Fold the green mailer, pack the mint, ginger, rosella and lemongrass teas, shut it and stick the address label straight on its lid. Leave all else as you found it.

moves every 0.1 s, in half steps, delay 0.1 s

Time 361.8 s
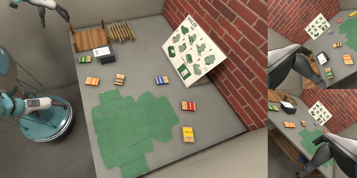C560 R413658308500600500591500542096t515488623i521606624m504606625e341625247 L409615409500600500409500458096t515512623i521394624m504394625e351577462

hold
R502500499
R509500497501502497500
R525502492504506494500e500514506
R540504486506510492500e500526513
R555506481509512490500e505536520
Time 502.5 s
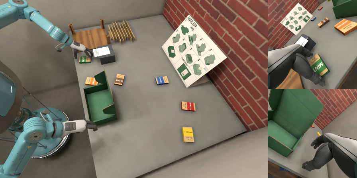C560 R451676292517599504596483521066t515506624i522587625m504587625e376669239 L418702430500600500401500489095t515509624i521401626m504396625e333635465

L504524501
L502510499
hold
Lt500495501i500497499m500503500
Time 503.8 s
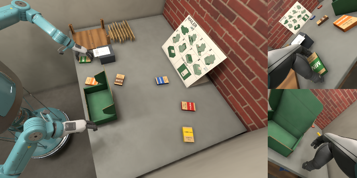C560 R451675292517599504596483521066t515506624i522587625m504587625e376669239 L418705430500600500401500489082t515499625i521402627m504403625e333637464

hold
Li500505500
hold
hold
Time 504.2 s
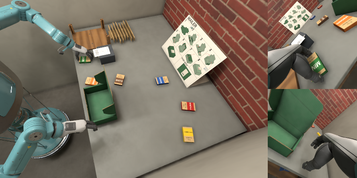C560 R451676292517599504596483521066t515506624i522587625m504587625e376669239 L418705430500600500401500489080t515500625i521404626m504404625e333637464

L494470500
L487442498
L483426500
L483428493501498502500
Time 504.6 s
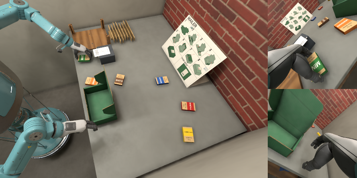C560 R451675292517599504596483521066t515506624i522587625m504587625e376669239 L416698430500600500401500489080t515500625i521404626m504404625e331633466

L486422471
L486420446e516482499
L484432423500496500500
L485448406500494500500
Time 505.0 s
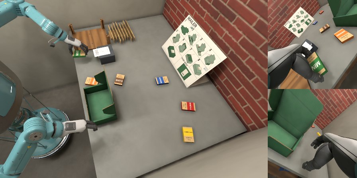C560 R451675292517599504596483521066t515506624i522587625m504587625e376669239 L413682423500600500401500488080t515500625i521404626m504404625e333629466

L488460396500494500500
L491466393500494500500
L495472392500492500500e603518450
L498476391
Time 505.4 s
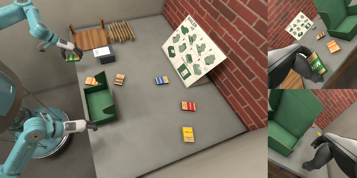C560 R451676292517599504596483521066t515506624i522587625m504587625e376669239 L410673401500600500401500483080t515500625i521404626m504404625e351634458

L505480391501494502500
L511486390501494502500
L519492390500494500500e596496404
L528496391498494501500e586466405
